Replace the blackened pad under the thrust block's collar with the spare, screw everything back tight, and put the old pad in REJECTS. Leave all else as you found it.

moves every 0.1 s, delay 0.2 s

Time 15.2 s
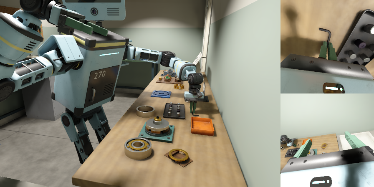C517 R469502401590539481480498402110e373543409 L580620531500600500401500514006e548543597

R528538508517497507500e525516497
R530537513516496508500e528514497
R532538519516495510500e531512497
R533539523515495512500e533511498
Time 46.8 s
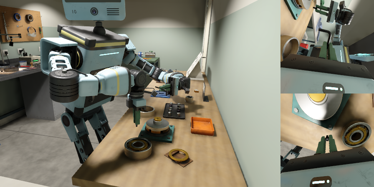C517 R493604455500600499536499407012e433543410 L526577517421500439500400499006e531576617

R488510496500519500500
R488510496500519500500
R488510496500519500500
R488510495500518500500
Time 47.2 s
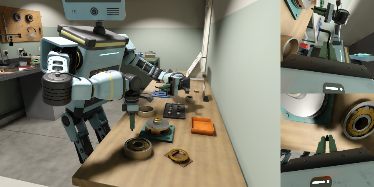C517 R488608453500600499508499400012e427546408 L526577517421500439500400499006e531576617

R489510496500517500500
R491511497500514500500
R494511498500510500500
R497510499500505500500
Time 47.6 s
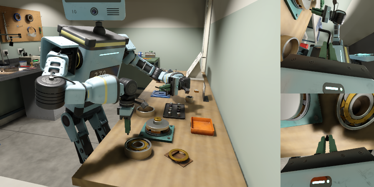C517 R482613451500600499480499402012e421549407 L526577517421500439500400499006e531576617

R499509499
R500507500
R500505500500500500500
hold
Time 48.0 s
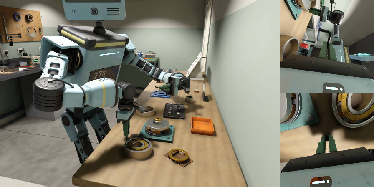C517 R481617451500600499475499403012e420550407 L526577517421500439500400499006e531576617

R500502500
hold
hold
R500502500500500500514
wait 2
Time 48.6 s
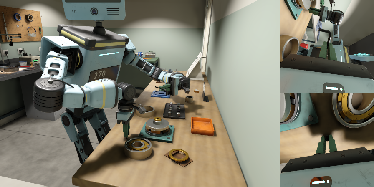C517 R481617451500600499475499403017e420551408 L526577517421500439500400499006e531576617

hold
R500498500
R500494500
R502488500
R505481502e506489499
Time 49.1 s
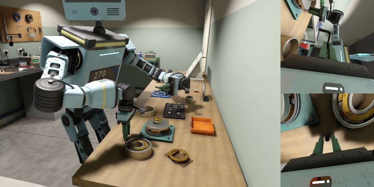C517 R481617451500600499475499403026e420551408 L526577517421500439500400499006e531576617

R512477505500498500538
R522475509500497500500
R531475512500497501500
R538474514500497501500
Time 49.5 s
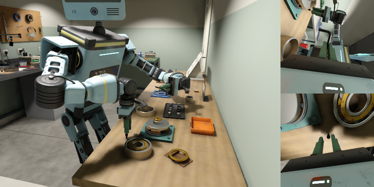C517 R484610452501600499476499403027e422547407 L526576517421500439500400499006e531576617

R541477516500496500500
R542481516500496500500
R541487516500496500500
R540493516500496499500
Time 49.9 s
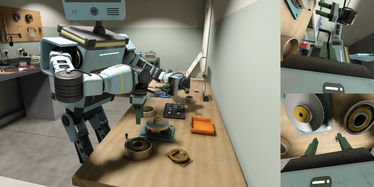C517 R500599458500600499481499402064e438544413 L526577517421500439500400499006e531576617

R533497513500497499500
R523500508500498500500
R512501504 L500500500
R505501502
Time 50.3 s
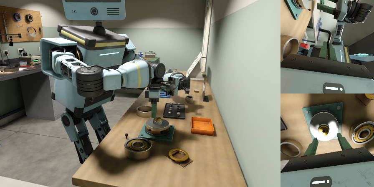C517 R516596464500600499486499401064e453542422 L526577517421500439500400499006e531576617

R501500500500500499500
R500500500
hold
hold
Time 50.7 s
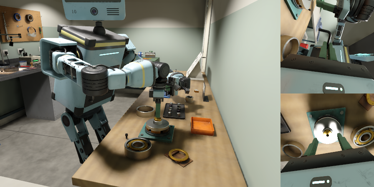C517 R520596465500600499487499401064e456542424 L526577517421500439500400499006e531576617

hold
R500505500
R500510500
R500516500
R500519500
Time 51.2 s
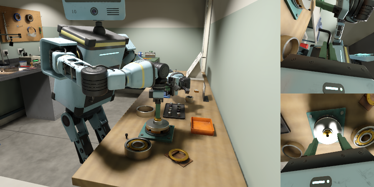C517 R520597465500600499487499401064e455542424 L526577517421500439500400499006e531576617

R499519500
R500516500
R500510500
R500507500
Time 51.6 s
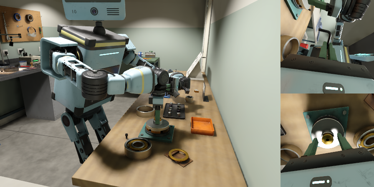C517 R519605465500600499487499401064e455546425 L526577517421500439500400499006e531576617

hold
hold
R500500500500499500460
R500500500500499500460
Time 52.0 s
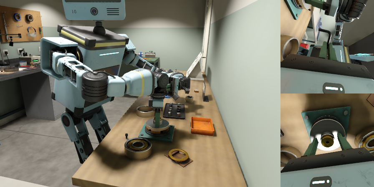C517 R520607465500600499487499401064e455548425 L526577517421500439500400499006e531576617

R500500500500500500460
R500500500500500500460
R500500501500500500490
R500500501500500500490
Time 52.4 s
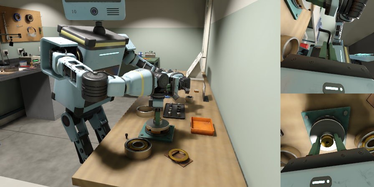C517 R520607465500600499488499401043e455548425 L526577517421500439500400499006e531576617

R500500501500500500490
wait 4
R500499500
R500498500
R500496500
R500494500
R500491500
R500488500
R500487500
R500485500
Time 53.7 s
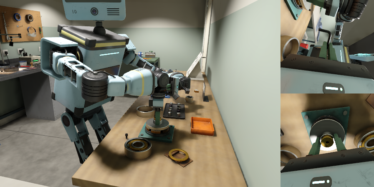C517 R520606465500600499488499401043e455547425 L526577516421500439500400499006e531576617

R500487500
R500490500
hold
hold
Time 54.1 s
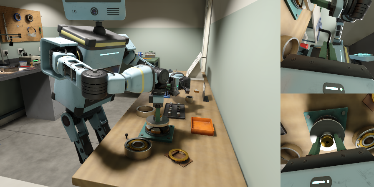C517 R520602465500600499488499401043e455545424 L526577517421500439500400499006e531576617

hold
R500495501
R500492501
R500489500
R499486500
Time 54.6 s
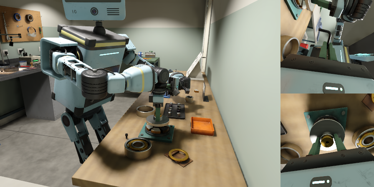C517 R520601465500600499488499401043e455545424 L526577516421500439500400499006e531576617

R499484498
R499483496
R498483491e496490494
R497484486e493490492
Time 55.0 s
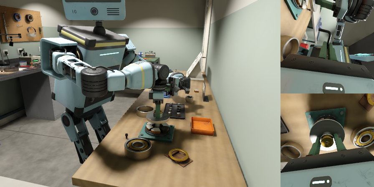C517 R520597464500600499488499401043e455543424 L526577517421500439500400499006e531576617

R496487479e489492490
R496489474e487494489
R495495467e484496488
R495499463e482498488
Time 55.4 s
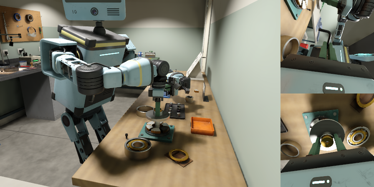C517 R518592455500600499488499401043e451540420 L526577517421500439500400499006e531576617

R494500461e481498488
R494502460e482499489
R494503460e483500490
R495503459e485500492
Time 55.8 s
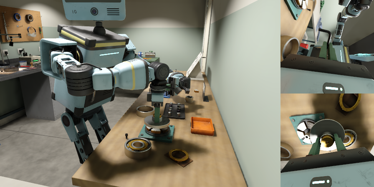C517 R516593441500600499488499401043e445539416 L526577516421500439500400499006e531576617

R494504459e486500493
R494503460e487499494
R494505460e489500495
R495505460500501499500e491500496
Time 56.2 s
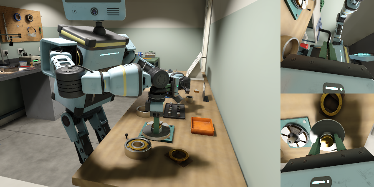C517 R513597421500600499488499401043e437540412 L526577516421500439500400499006e531576617

R495505461e493501497
R495505463e496501498
R495508467e498502499
R496509472e500503500
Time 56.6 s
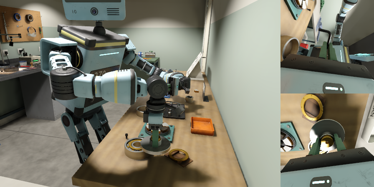C517 R510601403500600499487499401043e434541410 L526577516421500439500400499006e531576617

R497511477e502504502
R498513483e503505502
R499514490e503506502
R499515495e503507502
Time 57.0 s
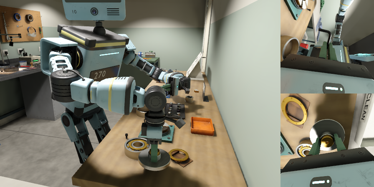C517 R509607393500600499487499401043e434543411 L526577516421500439500400499006e531576617

R500511498e502505502
R499510500e502505502
R500507501e502504502
R500504501e501502501
